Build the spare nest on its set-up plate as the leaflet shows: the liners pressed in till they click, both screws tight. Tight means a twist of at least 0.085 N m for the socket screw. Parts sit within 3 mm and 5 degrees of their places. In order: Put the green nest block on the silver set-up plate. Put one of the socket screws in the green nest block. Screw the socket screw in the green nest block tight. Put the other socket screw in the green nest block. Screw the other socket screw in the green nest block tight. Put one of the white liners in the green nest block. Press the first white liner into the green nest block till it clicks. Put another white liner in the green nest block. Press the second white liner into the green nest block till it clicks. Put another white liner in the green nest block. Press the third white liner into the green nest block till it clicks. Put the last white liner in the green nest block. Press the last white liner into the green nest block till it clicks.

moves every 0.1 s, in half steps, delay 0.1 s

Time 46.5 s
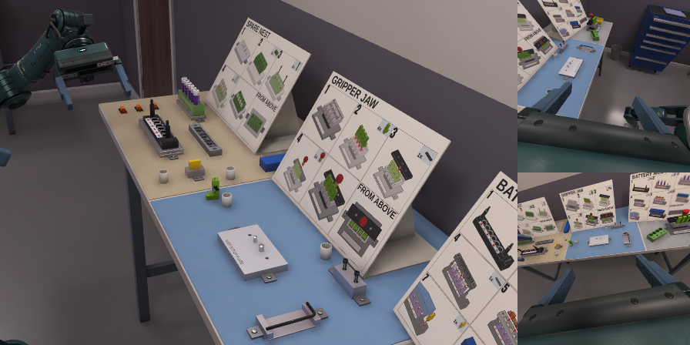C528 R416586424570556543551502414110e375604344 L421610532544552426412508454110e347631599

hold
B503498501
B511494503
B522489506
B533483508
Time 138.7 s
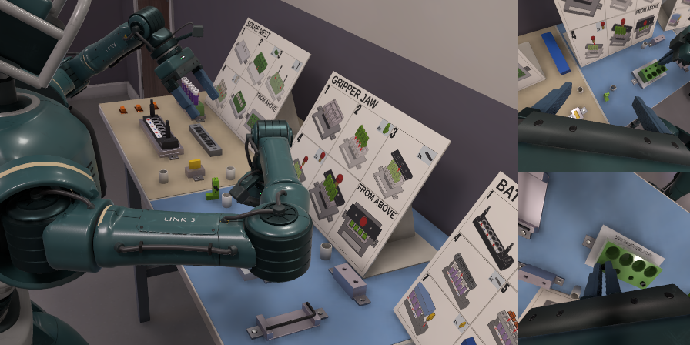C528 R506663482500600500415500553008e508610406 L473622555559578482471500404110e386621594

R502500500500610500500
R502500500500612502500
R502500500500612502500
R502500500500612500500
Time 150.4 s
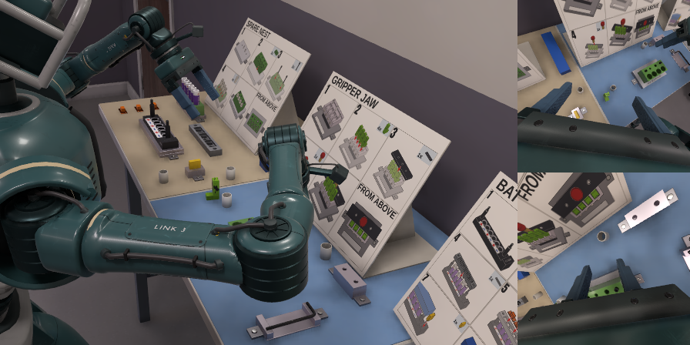C528 R523656485520592533519529406046e506607393 L473622555559578482471500404110e386621594

R549498509504420444500
R550500509503422440500
R540512507501436449500
R527524503499454462500e494510481
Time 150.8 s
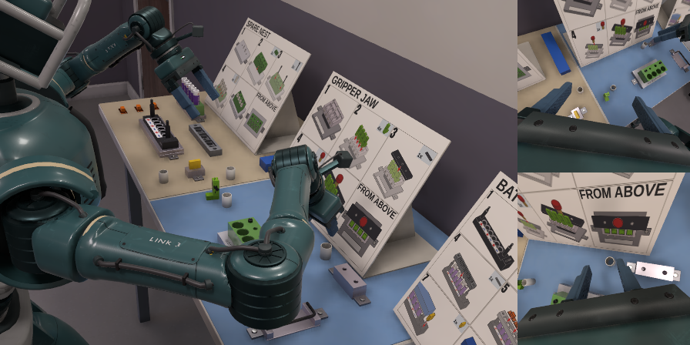C528 R533656487531580551576511436046e503611385 L473622555559578482471500404110e386621594

R513522502500474478500
R504508501500490490500
R500502500
hold
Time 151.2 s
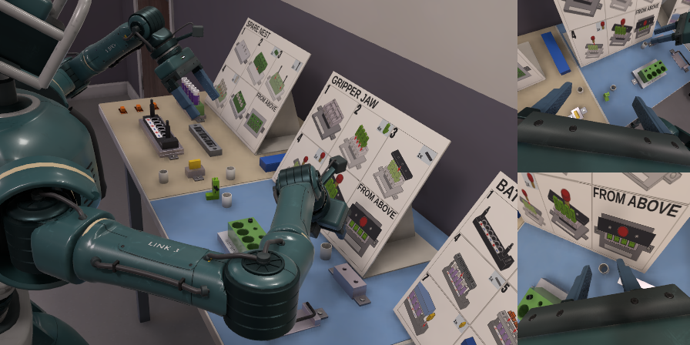C528 R536659487533576556587499450046e502612383 L473622555559578482471500404110e386621594

hold
hold
hold
R500502500
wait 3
R502518510500500502490
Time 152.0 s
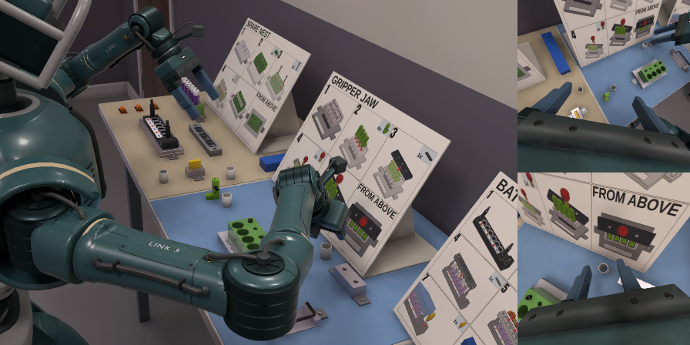C528 R536660487533576556586500450046e502612383 L473622555559578482471500404110e386621594

R504534520500500502487
R504538520
R502530512
R501524506
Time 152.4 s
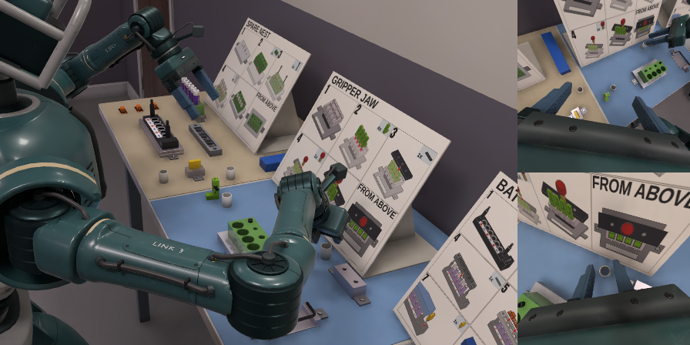C528 R536665490532576556586501450033e504615386 L473622555559579482471500404110e386621594

R498522502
R500514500
hold
hold
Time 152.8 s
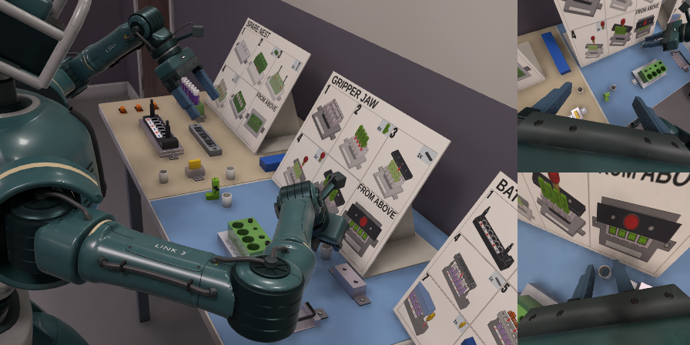C528 R536669491532576556586501450033e504617387 L473622555559578482471500404110e386621594

R500500500500500500467
hold
hold
hold
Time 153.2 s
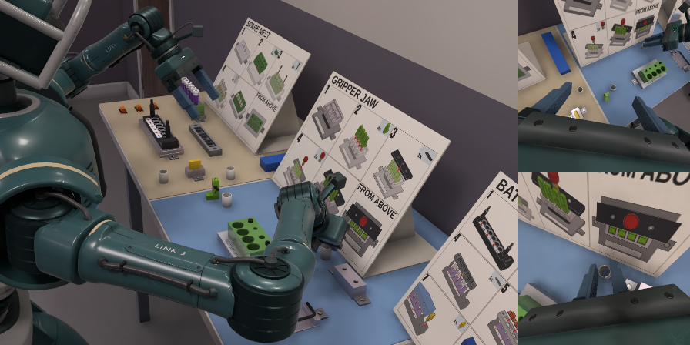C528 R536669491532576556586500450022e504617387 L473622555559578482471500404110e386621594

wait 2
R498474500
R494448499500498500500
R479426494500494500500
R459422489498488500500
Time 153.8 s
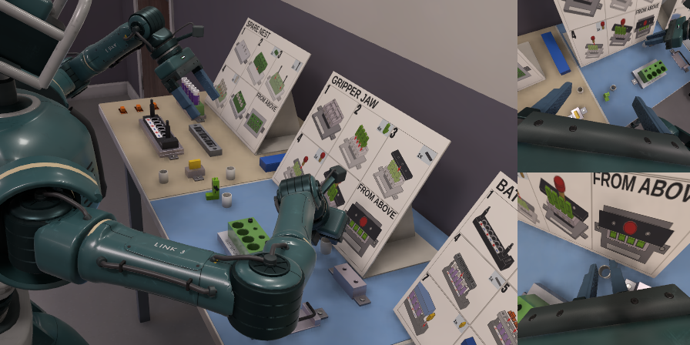C528 R536664491532576556587500450022e504615386 L473622555559578482471500404110e386621594

R442428484498484500500e489460472
R429440479500480500500
R418466474500476500500
R407490472500472502500
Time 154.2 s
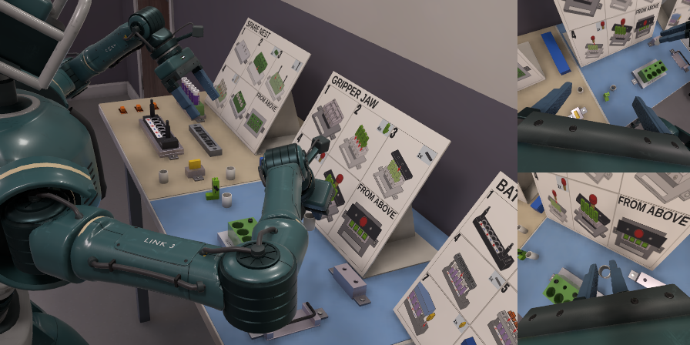C528 R525649488526576559591500460022e501608380 L473622555559578482471500404110e386621594

R405510473500472502500
R412522476500476500500
R436530481500482500500
R459532487500488500500
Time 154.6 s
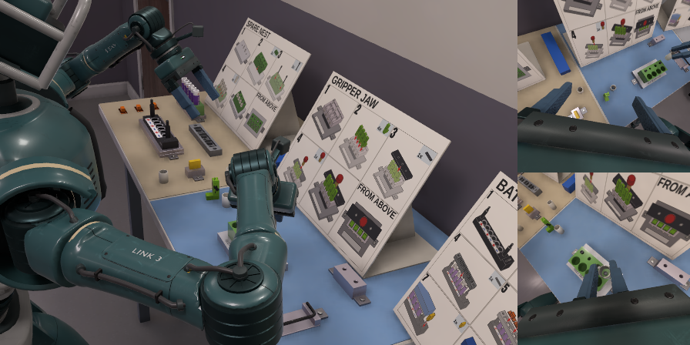C528 R505649482515576563597500478022e497609372 L473622555559578482471500404110e386621594

R481520495500494502500
R494508499
hold
hold
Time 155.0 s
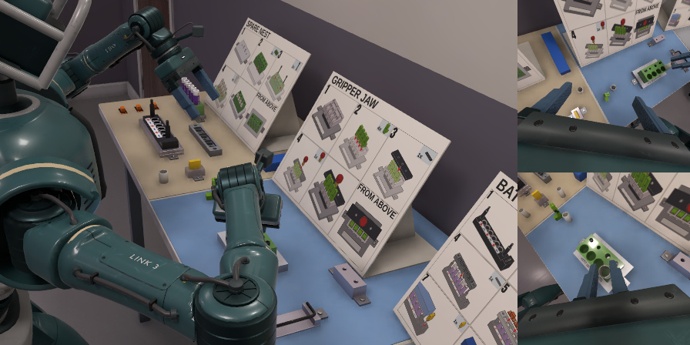C528 R500654481510576564599501483022e496611370 L473622555559578482471500404110e386621594

R501510504500500498500
R499518508
R499520508
R501518504e503500504
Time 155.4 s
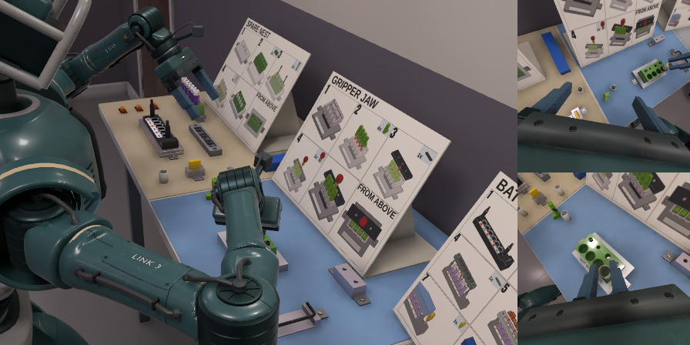C528 R500656482511576564599500483022e496612371 L473622555559578482471500404110e386621594

R500522500
R500526500
R502528500
R502524500
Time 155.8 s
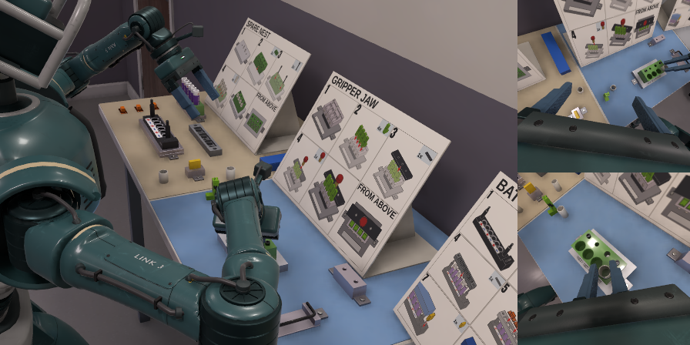C528 R500661482511576564599500483022e497613371 L473622555559578482471500404110e386621594

R500522500
R502526500
R502528498
hold
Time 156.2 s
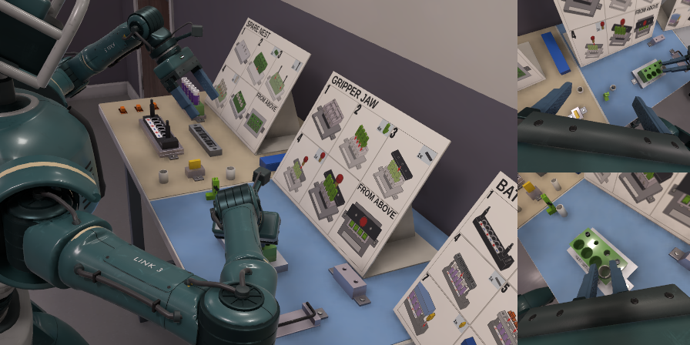C528 R499662482512574566599500483022e496615371 L473622555559578482471500404110e386621594

hold
R502514498 L483518507500504502460
R502504498494500501510 L460538514500508502460
R500500500496500501506 L440558517500510502460
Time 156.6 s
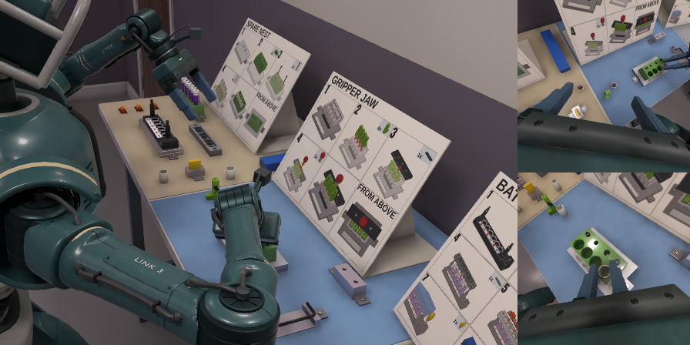C528 R500663482511575566599500483022e496615370 L470625556558579481469500405101e383621594

R502496500 L432572517500512502460
R502478498498502500500 L428580517500514502460
R506458491498506500500 L428582517500512502467e390392445
R518450476496516501500 L430582519500510502500e421416447
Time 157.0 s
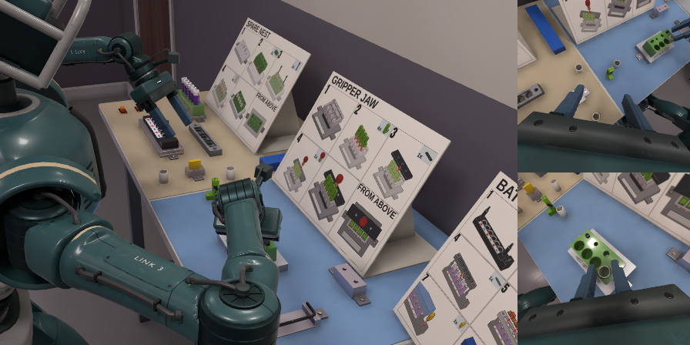C528 R500659481512576564598500482028e496614371 L456640560556580476461500408065e356607589

R532450462496524501517 L436582518500510500500e447444457
R536456455496528501500 L454574513500508500500e471472475
R536464453496530501500 L473560507500506502500
R530478464496524503500 L490534502
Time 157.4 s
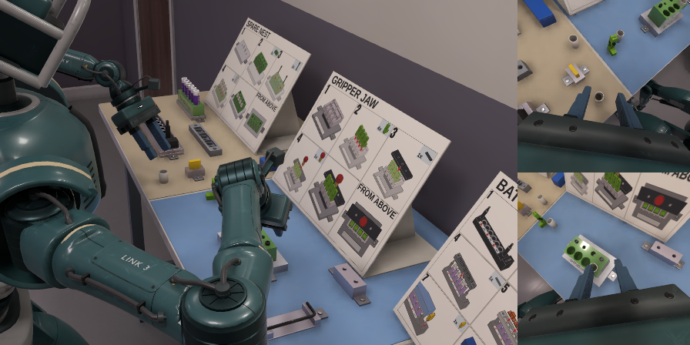C528 R506650473522578559594500465043e493609366 L445657563554580473456500410046e343594580

R522488476498516500500 L498512500
R512494488498510500500 L500500500502500500500
hold
R500500500500500500500
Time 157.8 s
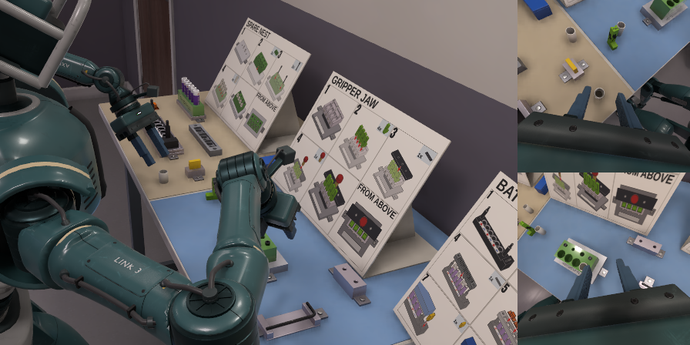C528 R510647468528579555589500455045e491608363 L444659563553580473455500411046e343594580

hold
L502502500500500500490
L512514500
L520526498500500500491
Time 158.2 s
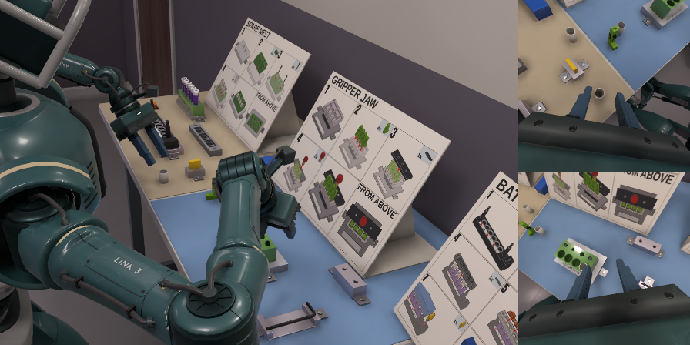C528 R510647468528579555589500455045e491608363 L445660563553580473455500411038e343594580

L520528498
L512524498
L504520499
L502518500
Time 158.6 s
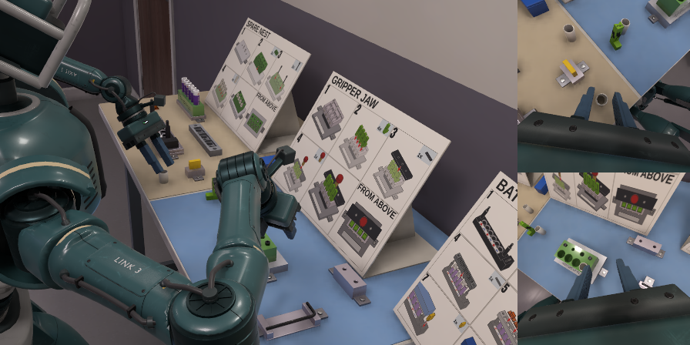C528 R510647468528579555589500455045e491608363 L448665563553580473455500411033e348598584

L500512500
hold
hold
L500500500500500500467
hold
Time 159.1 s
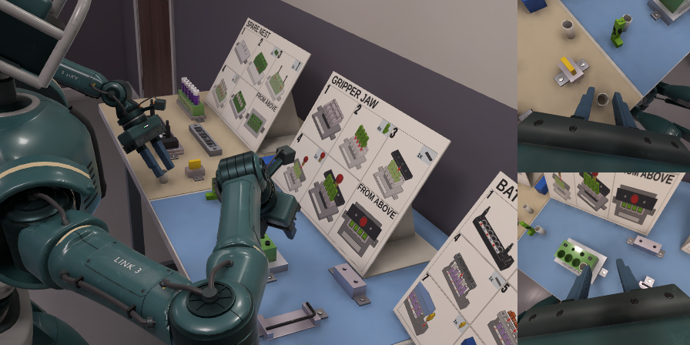C528 R510647468528579555589500455045e491608363 L448667563553580473455500411033e348599584

hold
hold
hold
hold
R509480482 L504474497
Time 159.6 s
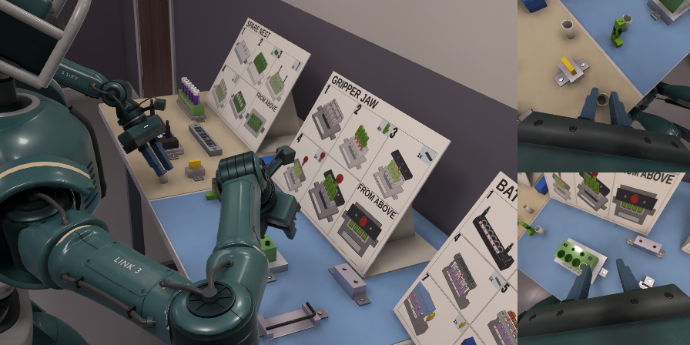C528 R510647468528579555589500455045e491608363 L448667563553580473455500411022e348599584

R518464464 L510450488
R520462456 L527446458500502500500
R517472460 L545458433
R512486477 L554470421500504500500
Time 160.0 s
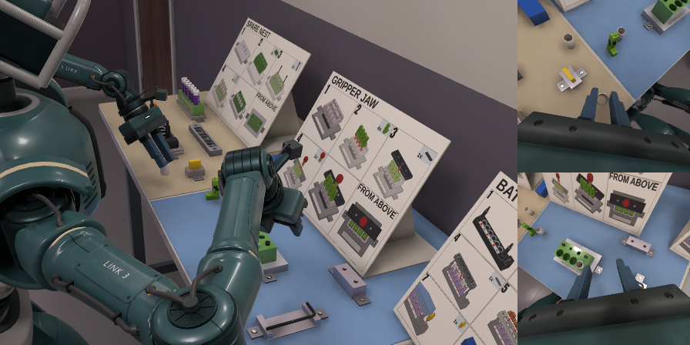C528 R513641462528579555589500455045e486607358 L451659559553580473454500411022e349600585

L556474416
L557478414498504498500
L557480414
R500500500 L557484412500504500500e643584502
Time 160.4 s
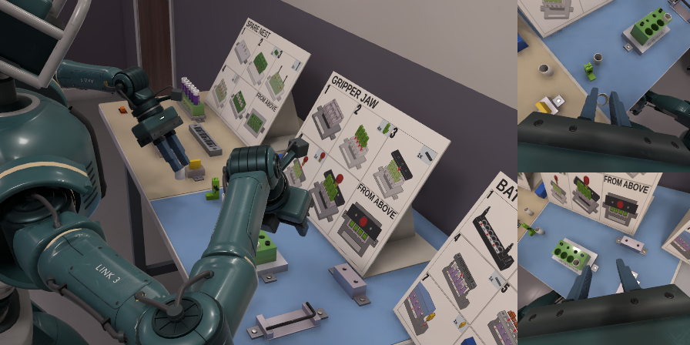C528 R515640460528579555589500455045e484607356 L462654541552580471452500412022e368620592

L557486412500504500500e645562490
L559486412500504498500
L555488414500504498500
L557490412500504500500
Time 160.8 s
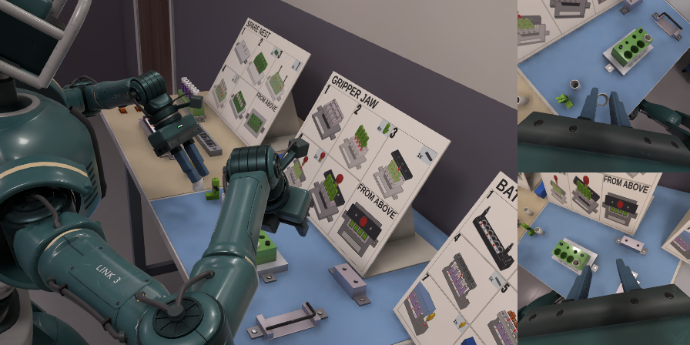C528 R515640460528579555589500455045e484607356 L474651523552580470449500414022e398635590

L557492412500504500500
L555494413500504500500
L555496414500504498500
L555502413500504498500
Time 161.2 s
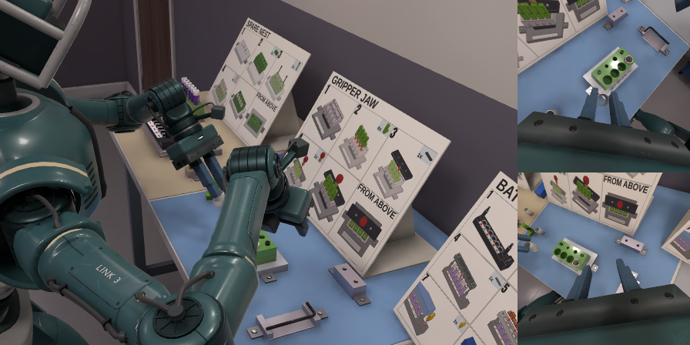C528 R515640460528579555589500455045e484607356 L486649504550580468447500415022e424639579

L552506417
L541512437500504500500
L529516458
L513512481
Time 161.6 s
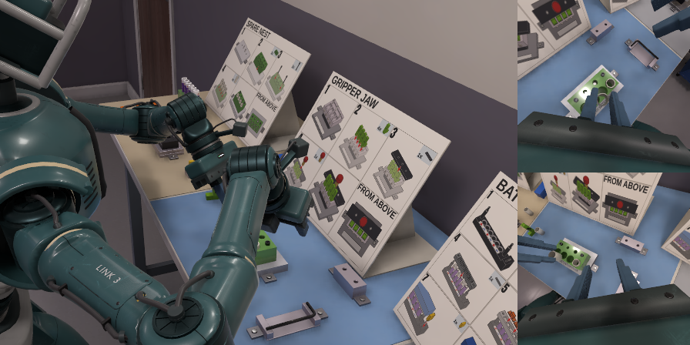C528 R515640459528579555589500455045e484607356 L496650487549581467445500417022e439639566

L503506493
hold
hold
L507508503500500498500
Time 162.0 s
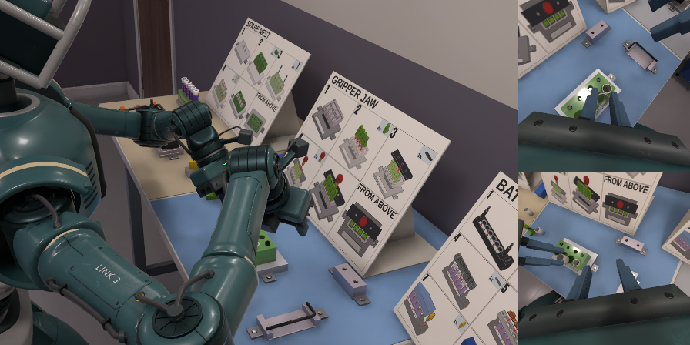C528 R515640460528579555589500455045e484607356 L498652485550580467444500417022e441640564

L513518504
L511522502
L504520501
L500522500502500500500
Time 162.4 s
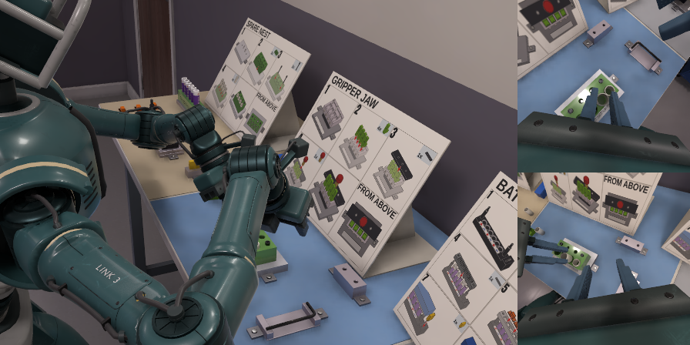C528 R515640460528579555589500455045e484607356 L500655485550580467444500417022e440641564

L500526500
L500526500
L500526500
L500524500
